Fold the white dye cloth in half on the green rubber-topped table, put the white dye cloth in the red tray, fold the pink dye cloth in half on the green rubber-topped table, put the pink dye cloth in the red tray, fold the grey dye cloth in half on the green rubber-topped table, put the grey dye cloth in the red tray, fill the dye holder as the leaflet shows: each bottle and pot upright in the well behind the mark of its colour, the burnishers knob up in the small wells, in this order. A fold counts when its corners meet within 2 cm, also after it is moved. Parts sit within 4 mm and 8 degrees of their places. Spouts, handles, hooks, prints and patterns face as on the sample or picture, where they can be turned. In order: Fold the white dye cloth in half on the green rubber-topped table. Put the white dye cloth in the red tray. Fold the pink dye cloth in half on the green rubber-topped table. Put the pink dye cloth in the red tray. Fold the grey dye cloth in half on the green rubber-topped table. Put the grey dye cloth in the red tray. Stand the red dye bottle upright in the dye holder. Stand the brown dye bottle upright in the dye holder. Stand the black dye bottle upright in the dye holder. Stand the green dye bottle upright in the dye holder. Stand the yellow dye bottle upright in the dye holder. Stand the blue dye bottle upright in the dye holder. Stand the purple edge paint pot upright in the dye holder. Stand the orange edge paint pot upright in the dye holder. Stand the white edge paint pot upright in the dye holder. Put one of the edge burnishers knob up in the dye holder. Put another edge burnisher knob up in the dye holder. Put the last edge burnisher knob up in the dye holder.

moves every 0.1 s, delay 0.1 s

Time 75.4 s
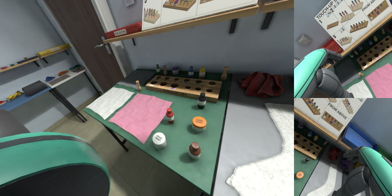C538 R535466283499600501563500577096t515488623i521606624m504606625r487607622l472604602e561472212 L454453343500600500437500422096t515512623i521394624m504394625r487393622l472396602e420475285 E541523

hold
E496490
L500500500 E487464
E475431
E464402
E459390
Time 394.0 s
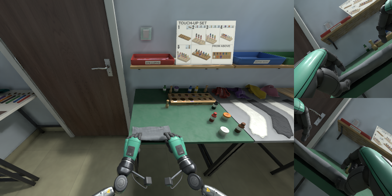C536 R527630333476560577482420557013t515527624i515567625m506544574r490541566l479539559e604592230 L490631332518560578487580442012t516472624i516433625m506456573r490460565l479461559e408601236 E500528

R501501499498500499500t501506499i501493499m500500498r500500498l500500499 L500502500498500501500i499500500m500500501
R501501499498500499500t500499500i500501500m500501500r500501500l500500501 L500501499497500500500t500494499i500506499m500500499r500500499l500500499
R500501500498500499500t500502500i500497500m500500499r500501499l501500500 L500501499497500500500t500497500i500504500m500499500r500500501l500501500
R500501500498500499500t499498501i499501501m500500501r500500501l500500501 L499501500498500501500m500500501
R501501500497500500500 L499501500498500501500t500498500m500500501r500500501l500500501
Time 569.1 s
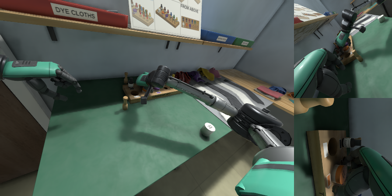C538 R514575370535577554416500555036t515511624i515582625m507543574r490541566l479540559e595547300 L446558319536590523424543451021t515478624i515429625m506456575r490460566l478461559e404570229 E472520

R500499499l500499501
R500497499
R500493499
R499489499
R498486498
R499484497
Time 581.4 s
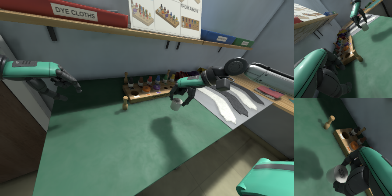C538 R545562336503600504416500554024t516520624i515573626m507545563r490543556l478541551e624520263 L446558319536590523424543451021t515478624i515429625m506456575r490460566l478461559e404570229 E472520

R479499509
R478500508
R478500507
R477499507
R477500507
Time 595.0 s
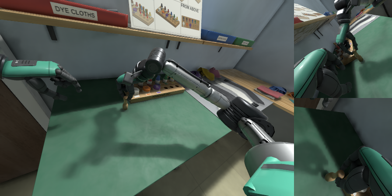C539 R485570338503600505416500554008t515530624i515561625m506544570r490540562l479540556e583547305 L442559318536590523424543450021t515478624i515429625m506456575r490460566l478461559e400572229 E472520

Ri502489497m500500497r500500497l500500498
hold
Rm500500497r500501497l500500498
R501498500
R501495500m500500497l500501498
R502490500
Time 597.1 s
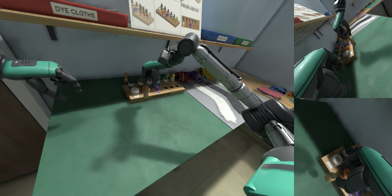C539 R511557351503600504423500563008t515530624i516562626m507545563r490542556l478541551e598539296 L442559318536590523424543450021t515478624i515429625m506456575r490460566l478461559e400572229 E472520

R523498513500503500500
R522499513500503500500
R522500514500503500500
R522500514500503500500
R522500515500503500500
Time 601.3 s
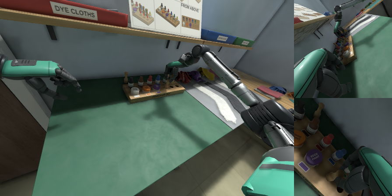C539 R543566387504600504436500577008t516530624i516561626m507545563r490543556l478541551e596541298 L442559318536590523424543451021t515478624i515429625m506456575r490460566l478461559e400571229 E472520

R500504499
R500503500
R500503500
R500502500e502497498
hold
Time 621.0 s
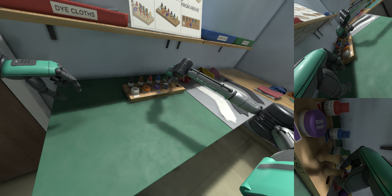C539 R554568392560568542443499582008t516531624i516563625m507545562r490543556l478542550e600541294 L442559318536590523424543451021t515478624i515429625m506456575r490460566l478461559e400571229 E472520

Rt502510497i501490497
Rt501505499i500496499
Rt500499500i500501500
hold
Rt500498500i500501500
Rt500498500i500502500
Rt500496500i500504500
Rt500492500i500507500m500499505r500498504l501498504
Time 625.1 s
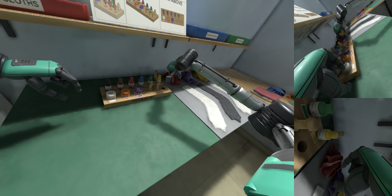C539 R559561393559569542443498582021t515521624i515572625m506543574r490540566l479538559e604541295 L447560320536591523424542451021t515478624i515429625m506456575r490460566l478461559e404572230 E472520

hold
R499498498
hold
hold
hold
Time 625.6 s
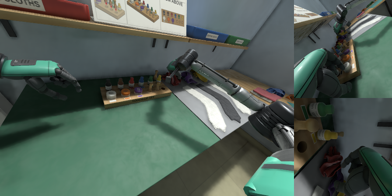C538 R559560392559568542443498582021t515521624i515572625m506543574r490540566l479538559e604541295 L447560319536590523424543451021t515478624i515429625m506456575r490460566l478461559e404572229 E472520

hold
hold
hold
R499500501
R498499503500499500500
R496499505500497500500
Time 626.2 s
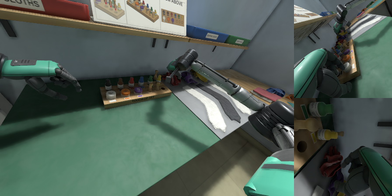C538 R558560392559568542443498582021t515521624i515572625m506543574r490540566l479538559e604541295 L446560319536590523424543451021t515478624i515429625m506456575r490460566l478461559e404572229 E472520

R494500508500496499500
R492501511500495499500
R489501514501494499500
R489500515501493499500
R488501514501493499500i500501500
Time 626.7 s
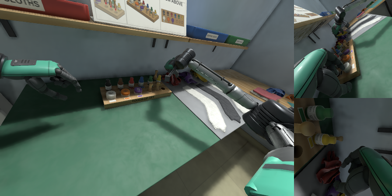C538 R554561398557567548436499577021t515521624i515572625m506543574r490540566l479538559e600542298 L446560319536590523424543451021t515478624i515429625m506456575r490460566l478461559e404572229 E472520

R488501514500493500500
R488501514500493500500
R489501514501493499500
R488502514501493499500t500499500
R488502514501493499500
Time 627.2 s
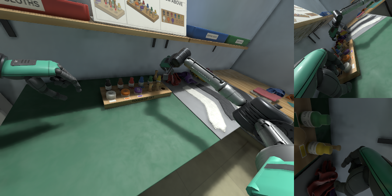C538 R548561406551566555427500568022t515521624i515573625m506544574r490540566l479538559e595544302 L446560319536590523424543451021t515478624i515429625m506456575r490460566l478461559e404572229 E472520

R489502514501494499500
R488503513500494500500
R487503513499495501500
R487503513500495501500
R487504513500495501500
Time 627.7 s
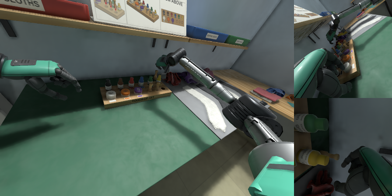C538 R542563413546566559421500561023t515520624i515573625m506544574r490540566l479538559e589545305 L446560319536590523424543451021t515478624i515429625m506456575r490460566l478461559e404572229 E472520

R488504513500495500500
R489504513499496501500
R490504513498497501500
R492503511498498502500
R494502509498499502500
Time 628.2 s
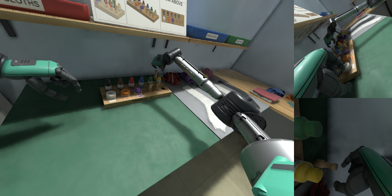C538 R535566421540569561416500555023t515520624i515573625m506544574r490540566l479538559e579545310 L446560319536590523424543451021t515478624i515429625m506456575r490460566l478461559e404572229 E472520

R495502506498499501500
R497501504
R498500503
R499500501500500501500
R500500500
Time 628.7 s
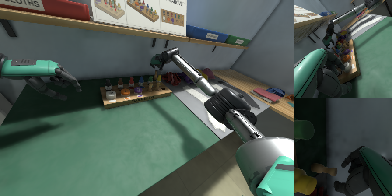C538 R533567424538570560416500554023t515520624i515573625m506544574r490540566l479538559e575545311 L446560319536590523424543451021t515478624i515429625m506456575r490460566l478461559e404572229 E472520

hold
hold
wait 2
R500501500
R500502499
R500504499
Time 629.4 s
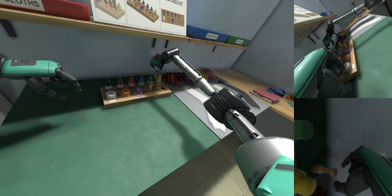C538 R533567424538571560416500554023t515520624i515573625m506544574r490540566l479538559e575545311 L446560319536590523424543451021t515478624i515429625m506456575r490460566l478461559e404572229 E472520

R500505500500500499500
R500505500
R500505499
R500505499e502499500
R500505500
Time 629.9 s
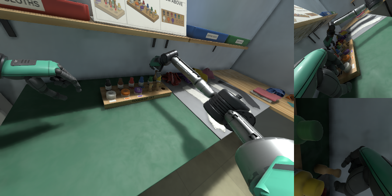C538 R533571424538571560416500554023t515520624i515573625m506544574r490540566l479538559e576546311 L446560319536590523424543451021t515478624i515429625m506456575r490460566l478461559e404572229 E472520

R500503500
hold
R500500500
hold
R500500499
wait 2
Rt500506500i500495500
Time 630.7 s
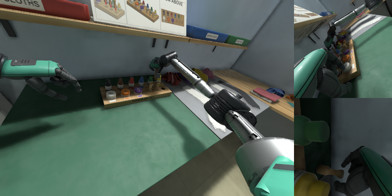C538 R533572424538571560416500554023t515520624i515573625m506544574r490540566l479538559e576546311 L446560319536590523424543451021t515478624i515429625m506456575r490460566l478461559e404572229 E472520

Rt500511500i500489500
Rt500512500i501488500
Rt500501500i500498500
Rt500505499i501495499m500500499r500500499l500501499
Rt501509497i501491497m500500497r500500497l501501498
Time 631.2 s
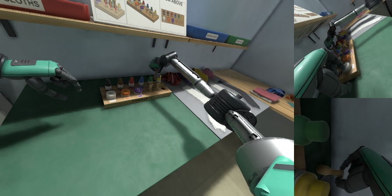C538 R533572424538571560416500554010t515529625i516565626m506544574r490540566l479538559e576546311 L446560319536590523424543451021t515478624i515429625m506456575r490460566l478461559e404572229 E472520

Rt501512497i502488497l501501497
Ri501489497m500500497r500500497
Rm500500497r500500497l500500498
Ri501490497m500500497r500500497l500500498
Rm500500497r500500497l500500498
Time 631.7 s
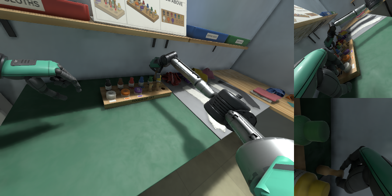C538 R533572424538571560416500554007t515530624i515562625m506544569r490540561l479540555e576546311 L446560319536590523424543451021t515478624i515429625m506456575r490460566l478461559e404572229 E472520

hold
Rm500500497r500501497l500501498
R500499500
R501497499
R502494498m500500497r500501498l500501498
R503491496
R504489494
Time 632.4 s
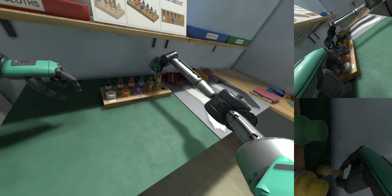C538 R534570423538571560416500554007t515530624i516562625m506544564r490541557l478541552e577545310 L446560319536590523424543451021t515478624i515429625m506456575r490460566l478461559e404572229 E472520

R506488492m500501499r499501499
R507487490
R508487488
R508488487
R508489486
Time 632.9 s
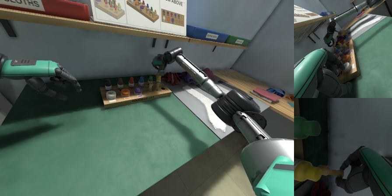C538 R537564418538570560416500554008t515531624i516562625m506545563r490542556l478541551e584544308 L446560319536590523424543451021t515478624i515429625m506456575r490460566l478461559e404572229 E472520

R509491486
R509493486500502500500
R509495486500504500500
R508495485499505500500
R509495485499506500500
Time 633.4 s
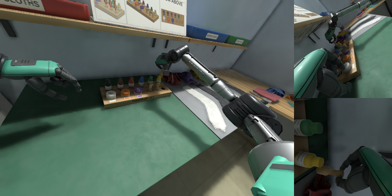C538 R541561412540570559417500556008t515531624i516562625m506545563r490542556l478541551e590544305 L446560319536590523424543451021t515478624i515429625m506456575r490460566l478461559e404572229 E472520

R509496484500507500500
R509497484500507500500
R508498484500507500500
R507498484500507500500
R505499483500507500500
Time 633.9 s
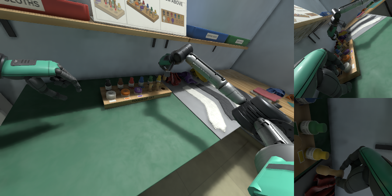C538 R546559402547570553425500566008t515531624i516562625m506545563r490542556l478541551e597543301 L446560319536590523424543451021t515478624i515429625m506456575r490460566l478461559e404572229 E472520

R502500482499507500500
R500500481499508500500
R498500481500508500500e503496498
R497500482500508500500
R496500483500507500500
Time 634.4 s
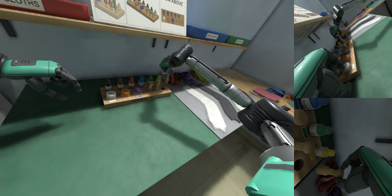C538 R547559394553571547434500575008t515531624i516562625m506545563r490542556l478541551e599542299 L446560319536590523424543451021t515478624i515429625m506456575r490460566l478461559e404572229 E472520

R494503484499506500500
R493503485500504499500
R493503487500503499500
R494503489500503500500
R494503492
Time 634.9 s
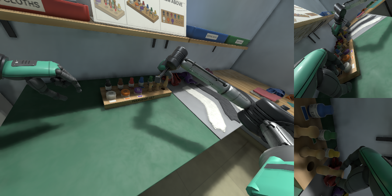C538 R543561385558570542441500581008t515531624i516562625m506545563r490542556l478541551e599543299 L446560319536590523424543451021t515478624i515429625m506456575r490460566l478461559e404572229 E472520

R496502494499501500500
R497501496499501500500
R498500498500501500500
hold
hold
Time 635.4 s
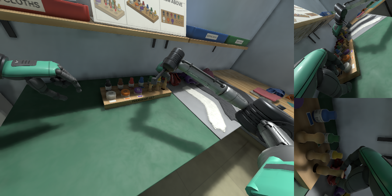C538 R542562383558571540443500582008t515531624i516562625m506545563r490542556l478541551e598543300 L446560319536590523424543451021t515478624i515429625m506456575r490460566l478461559e404572229 E472520

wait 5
R500501500
R499502500
R499503500
R500504500
R500505500
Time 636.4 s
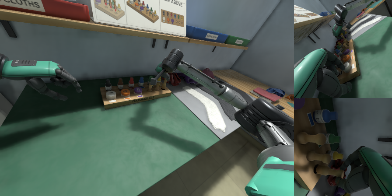C538 R541563383558571540443500582008t515531624i516562625m506545563r490542556l478541551e598543300 L446560319536590523424543451021t515478624i515429625m506456575r490460566l478461559e404572229 E472520

R500506499
R500506499
R501505500
R501504500
R500505500
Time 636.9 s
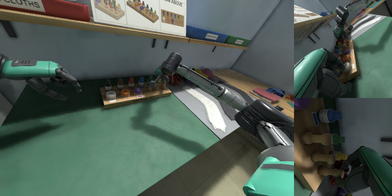C538 R541566383558571540443500582008t515531624i516562625m506545563r490542556l478541551e598544300 L446560319536590523424543451021t515478624i515429625m506456575r490460566l478461559e404572229 E472520

R500505499
R500505499
R500505500
R500504500
R500503500
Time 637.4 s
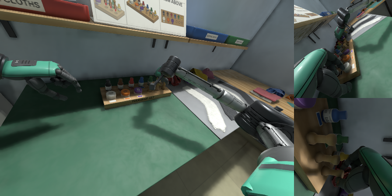C538 R541569383558571540443500582008t515531624i516562625m506545563r490542556l478541551e598545299 L446560319536590523424543451021t515478624i515429625m506456575r490460566l478461559e404572229 E472520

R500503499
hold
R500501500
hold
R500501500
R500500500
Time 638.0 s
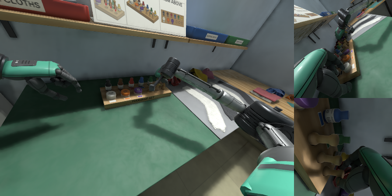C538 R541570383558571540443500582008t515531624i515562625m506545563r490542556l478541551e598545299 L446560319536590523424543451021t515478624i515429625m506456575r490460566l478461559e404572230 E472520

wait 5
Rt501507498i501494498
Rt500502500i500499500
Rt500499500i500501500
Rt500498500i500501500
Rt500498500i500502500
Rt500497500i500502500
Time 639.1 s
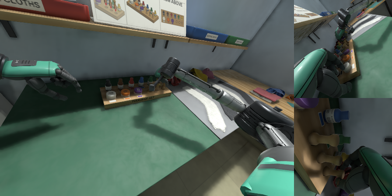C538 R541570383558571540443500582011t514529624i515564625m506545563r490542556l478541551e598545299 L446560319536590523424543451021t515478624i515429625m506456575r490460566l478461559e404572229 E472520

Rt501494500i500507500m500500502r500499502l500499501
Rt501494500m500499507r500498506l501497503
Ri500505500m500498507r500499505l501498505
Rm500499507
Rt500499500i500501500m500500505r500500502
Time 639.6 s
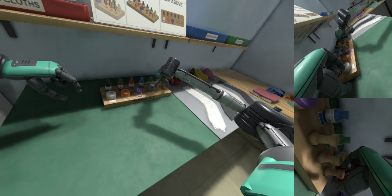C538 R541570383558571540443500582020t515522624i515571625m506543570r490541561l479539555e598545299 L446560319536590523424543451021t515478624i515429625m506456575r490460566l478461559e404572229 E472520

Rr500500502l500501503
Rm500500502
Rr500500502l500500503
Rm500500501r500500502
Rr500500502
Rr500500502
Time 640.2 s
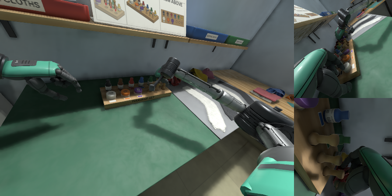C538 R541570383558571540443500582021t515522624i515572625m506543574r490541565l478539559e598545299 L446560319536590523424543451021t515478624i515429625m506456575r490460566l478461559e404572229 E472520

R500499499
R500497499 L500499499
R500493500 L499499498
R500489500 L499498497
R500485499 L498498496
R500483499 L497497494
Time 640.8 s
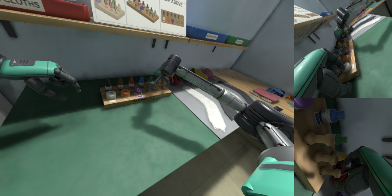C538 R541566383558571540443500582021t515522624i515572625m506543574r490541566l478539559e598544300 L446559318536590523424543451021t515478624i515429625m506456575r490460566l478461559e404572229 E472520

R501481499499500501500t500498500i500502500 L496496492500499500500t500502500i500497500
R503483498497500503500 L496494490500497500500
R506485495496500506500t500496500i500504500 L496494489500495500500t500503500i500497500
R511487490496500507500 L496494488500494500500t500503500i500497500
R514488486495500507500t500496500i500503500 L495493487500494500500t500504500
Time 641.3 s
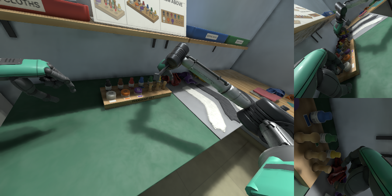C538 R544558380553577537443500582026t515519624i515576625m506543574r490541566l478539559e600542298 L444557313534590525427543446025t515481624i515425625m506456575r490460566l478461559e401573224 E472520

R517490484494500507500t500496500i500503500 L495492487500494500500t500504500i500497500
R518490482495500508500i500503500 L494493487500494500500i499497500
R519491482495500508500t500496500i500503500 L494493486500494501500t500504500i499496500
R519492482495500508500i500503500 L494493486500494501500i500497500
R517492484495500508500t500496500i500503500 L494494487500494500500t500504500i500496500
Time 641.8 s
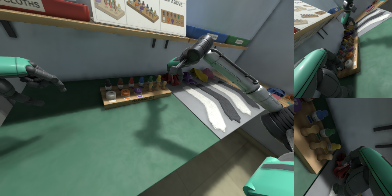C538 R551554372543585530443500582032t515514624i515579625m506543574r490541566l478539559e609537291 L441553307531591529433542439032t515485624i515421626m506456575r490460566l478461559e398573218 E472520

R516492485496500509500i500503500 L494494487499494500500
R515493486497500510500t500497500i500503500 L493494487499494500500t500504500i500496500
R516493487497500511500t500497500i500503500 L493494488500495500500
R515493487497499511500t500497500i500503500 L493495488500495500500t500504500i500497500
R515494487498499511500t500497500i499503500 L493495488500494500500i500497500
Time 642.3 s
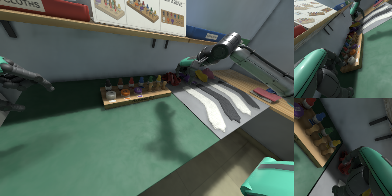C538 R560550363525594525443493582040t515509624i515584625m506543574r490541566l478539559e620528275 L436550300528591532441542432040t515491624i515415626m506456575r490460566l478461559e395573209 E472520

R515494487498499511500t500497500 L492495487500494500500t500503500
R515494488498499511500t500497500i500503500 L492495488500494500500t500503500i500497500
R513496489498499510500e508494475 L494496489500495500500
R510498491499500508500t500498500i500502500 L495497491500496500500t500502500i500498500
R508498493499500506500 L495497493499497500500
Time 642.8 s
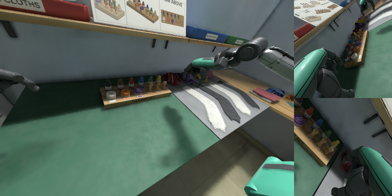C538 R566548357507597523444485581045t515505624i515588625m506543574r490541566l478539559e625523261 L432548294524590535448543426046t515495624i515412626m506456575r490460566l478461559e393572202 E472520

R506498495499500505500i500501500 L496497495499498500500
R504499497 L498498497500498500500
R503499498500500502500 L499500498
L499500499
hold
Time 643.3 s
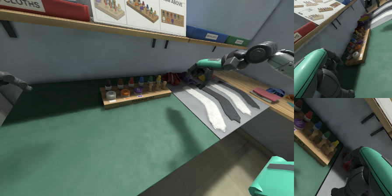C538 R568547356502597522444482581046t515505624i515589625m506543574r490541566l478539559e625523256 L431547293523591535450542424047t515495624i515411626m506456575r490460566l478461559e393572200 E472520

hold
hold
R500497499 L500497500
R500493499e500491499 L500493499e500492498
R500487499e501483498 L501487499e501485495
R501482498e502477498 L501482498501500500500e503478493
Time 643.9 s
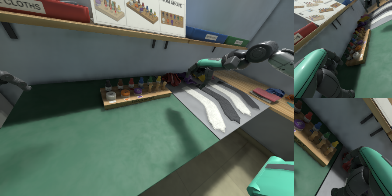C539 R566546355501597522443482580046t515505624i515589625m506543574r490541566l478539559e626521256 L431546290523590536451543424047t515495624i515411626m506456575r490460566l478461559e393570196 E472520

R501479498e502475498 L501480498e504475493
R501476499501500500500e502474499 L500476499e504473495
R500473500e502475500 L500472500e503471497
R500475500e502476501 L500476500500500501500e504473496
R500478500e502477501 L500478500e505474495
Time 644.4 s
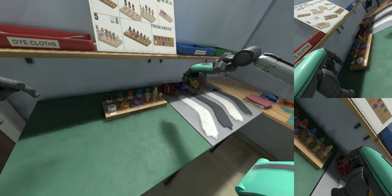C535 R567549360501597523442482579046t515505624i515589625m506543574r490541566l478539559e628524263 L432549294522590537452543423047t515495624i515411626m506456575r490460566l478461559e397572198 E472520

R500479500e502477501 L500479500e505475494
R500479500e502477500 L500478500e505475495
R500479500e502478501 L500478500e505475495
R500478500e502478500 L500478500e505475495
R500477500e501478501 L500478500e505475495
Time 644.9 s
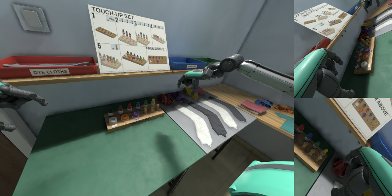C531 R560551369501597523442482580046t515505624i515589625m506543574r490541566l478539559e623526272 L425551302522590537452543424047t515495624i515411626m506456575r490460566l478461559e393572204 E472520

R500477500e501478501 L500478500e504475496
R500479500e501480501 L500479500e504476496
R500481500e501481500 L500481500e504477496
R499480500e501481501 L500479500e504477497
R500480500e500481501 L499480500e504478497
